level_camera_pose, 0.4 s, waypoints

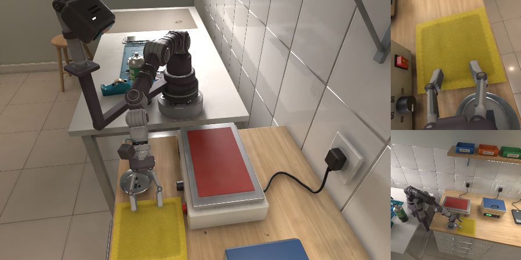R -107 498 331, 13 72 -69, -98 0 -18, 44. Camera 526, 0 65 76, 100 0 0
R473624333513572431402500482044

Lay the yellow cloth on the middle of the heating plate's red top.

R473627334511573433401500484044
